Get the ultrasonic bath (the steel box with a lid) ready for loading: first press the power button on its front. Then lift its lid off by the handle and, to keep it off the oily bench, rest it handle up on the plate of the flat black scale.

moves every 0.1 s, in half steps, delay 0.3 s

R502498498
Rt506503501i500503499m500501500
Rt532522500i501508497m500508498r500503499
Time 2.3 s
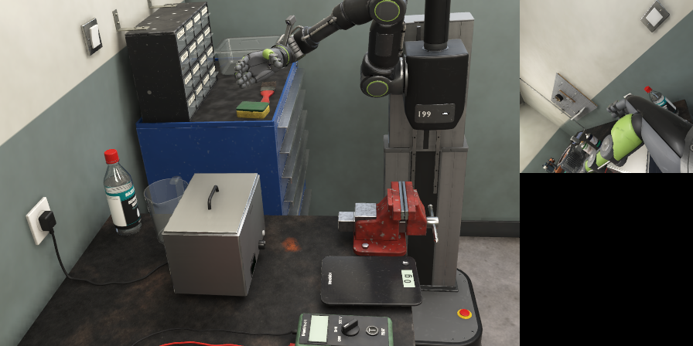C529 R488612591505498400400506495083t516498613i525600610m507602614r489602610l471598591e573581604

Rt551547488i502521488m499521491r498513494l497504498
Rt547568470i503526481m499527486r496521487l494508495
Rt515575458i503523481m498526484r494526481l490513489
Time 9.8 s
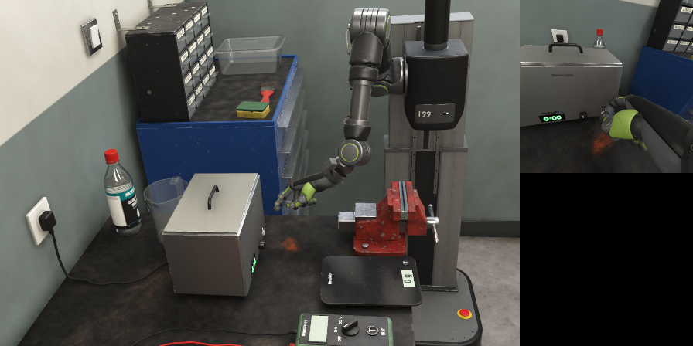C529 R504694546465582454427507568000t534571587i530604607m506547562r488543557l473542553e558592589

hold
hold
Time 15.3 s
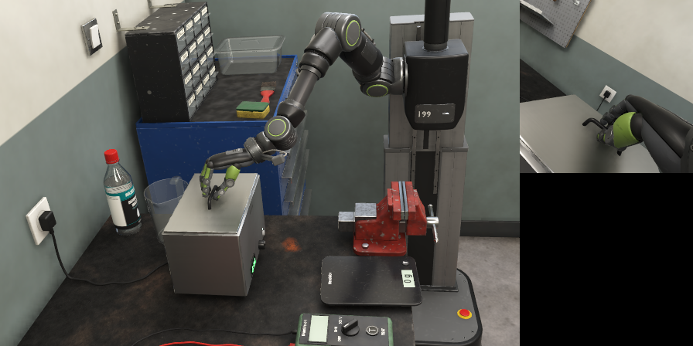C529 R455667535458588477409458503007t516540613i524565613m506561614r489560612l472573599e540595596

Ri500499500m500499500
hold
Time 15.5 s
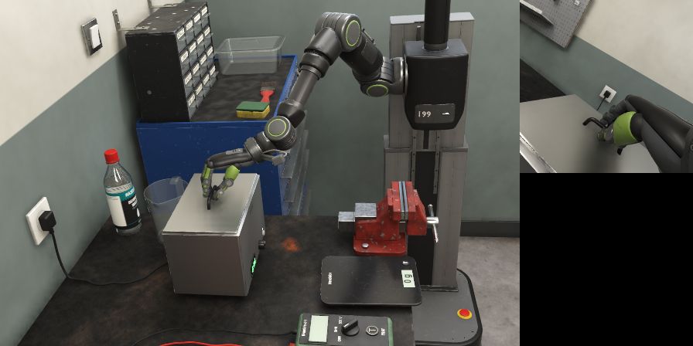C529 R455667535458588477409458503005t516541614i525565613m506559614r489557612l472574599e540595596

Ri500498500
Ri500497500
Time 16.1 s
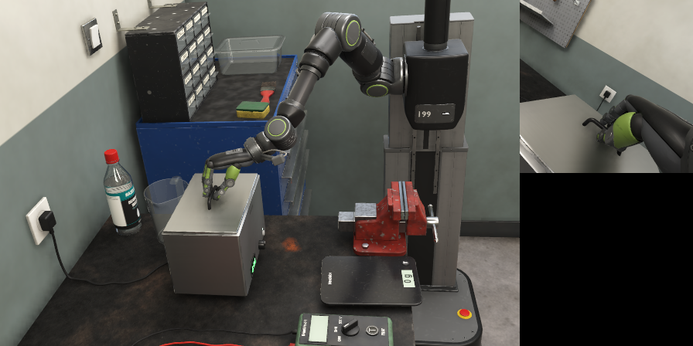C529 R455667535458588477409458503005t516539613i525564613m507557615r489555612l472574599e540595596

Rt501510496i500501500m500496498
R504492503t502517493i499496499m500495498l500499500
R502476502498502500500t503519492i499493499m499494498
R508452499498500500500m499494497
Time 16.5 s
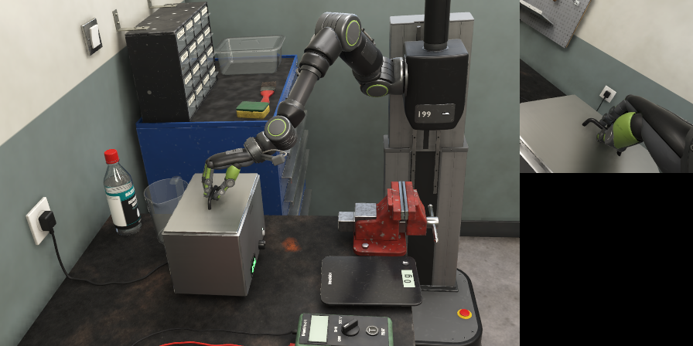C529 R455667535458588477409458503004t516539613i525564613m507556614r489555611l472574599e540595596

R523432493500492500500t502514494i500492498m499493497l500501500
R549430483500482500500t502515494i500492498m500492496r500499500l500502500
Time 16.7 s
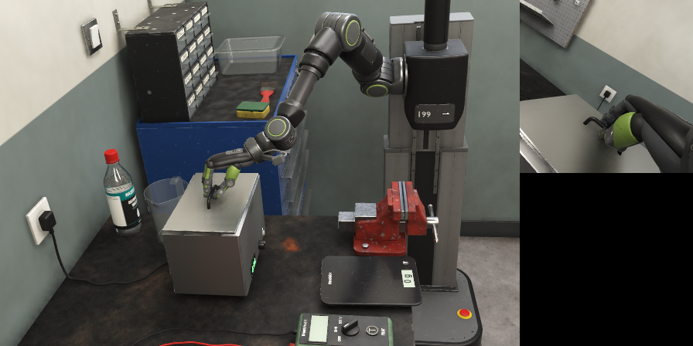C529 R455667535458588477409458503000t516543612i524563613m507555614r489556611l472573599e540595596

R575452470500472502500m500492497r500498500
R593478458500466502500t503517494l500499500
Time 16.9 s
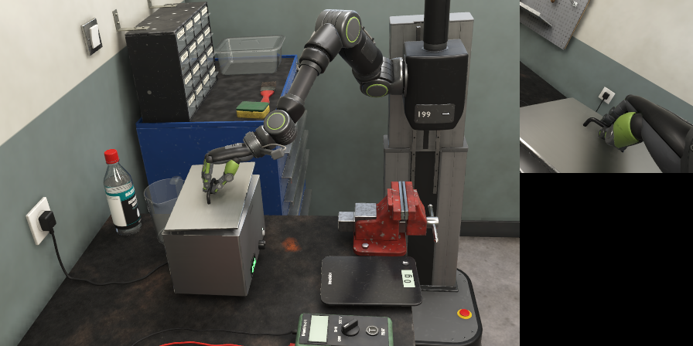C529 R456662535459588477409458503000t516544611i524562613m506555614r489556612l472573599e540593598

R599494453500462500500i499495499r500495498l500499500
R602496452500460500500
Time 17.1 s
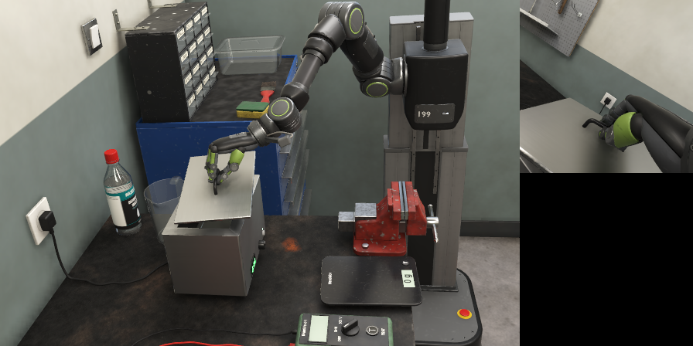C529 R461655533460588474409458497000t516544612i525561612m507554614r489556612l472574599e543590601

R603498454500460500500
R603498454500460500500i499492498r500499500l500503500
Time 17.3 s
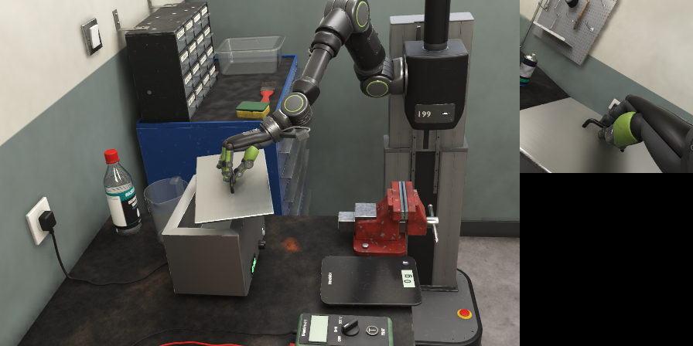C529 R470654528463588469411457486000t516544612i525561612m508554614r489556612l472573599e547587603

R604496452500460500500
R602496452500460500500
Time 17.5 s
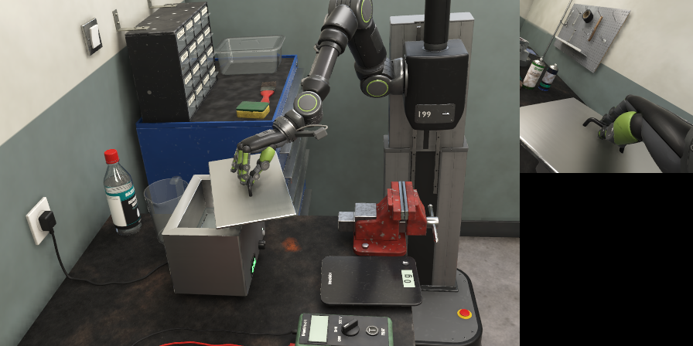C529 R480654523468588464414457473000t517544613i524563613m508555615r489553611l472573599e549585605

R599498453500460500500
R599500453500460498500
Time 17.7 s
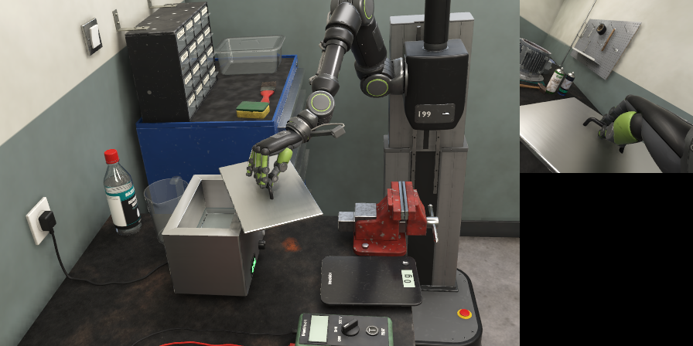C529 R490654518473588460418457462000t517544613i524562613m508555615r489553611l472575599e550584607

R595506457500460498500m498491496r500499500l500499500
R586520460500460500500
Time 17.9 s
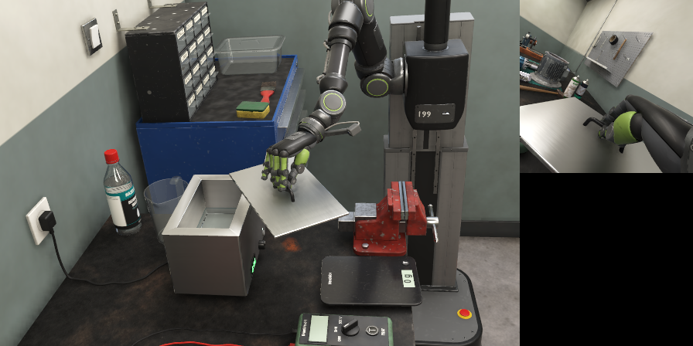C529 R500654513478588457424457451000t517544613i524562613m508555615r489554611l472576599e551583608

R578536464500460500500
R565554469500460500500r500500499l500502500
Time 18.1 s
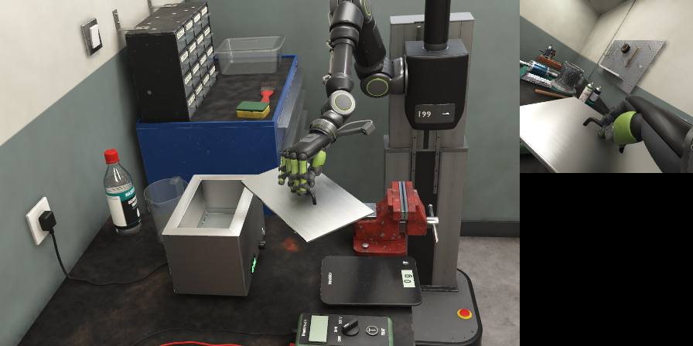C529 R510654508485588455431458441000t517544613i524562613m508555615r489554611l472576599e550583608

R552572475498460500500
R539590483498460500500
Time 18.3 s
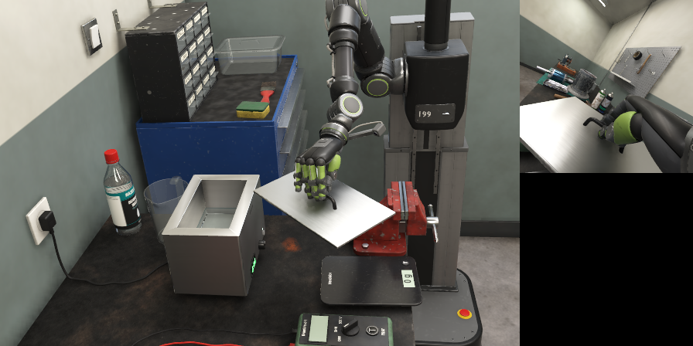C529 R519657504491588453440458432000t517544613i524562613m508554615r489554612l472575599e547584608

R523602491498462498500i500493498m497491495r500499500
R513608496500466498500
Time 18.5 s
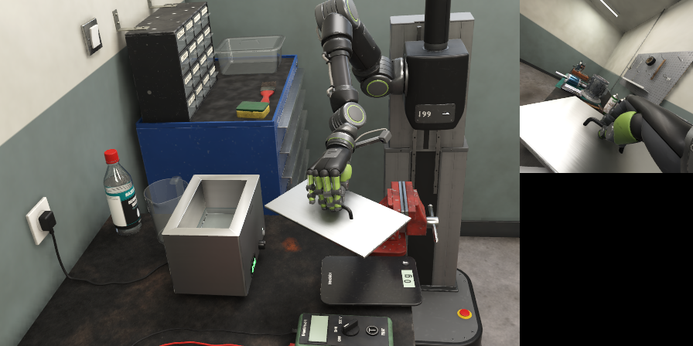C529 R525663501497588453450458424000t517544613i524562613m508555615r489554611l472576599e541588607

R506602499498472500500
R504586501498476500500m500493497r500497499l500499500
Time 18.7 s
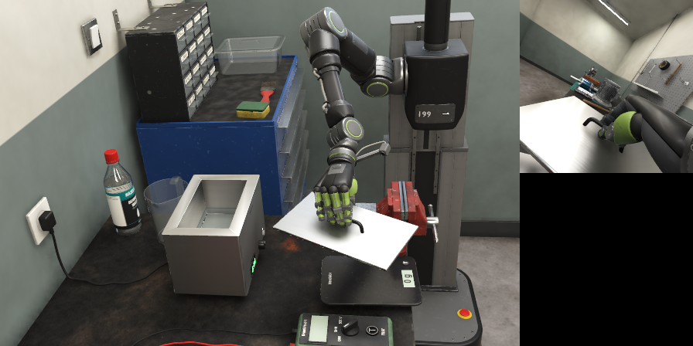C529 R529672499504588452461457418000t517544613i524562613m508555615r489554611l472577599e531596605

R502560502498484500500
R499536504500490500500
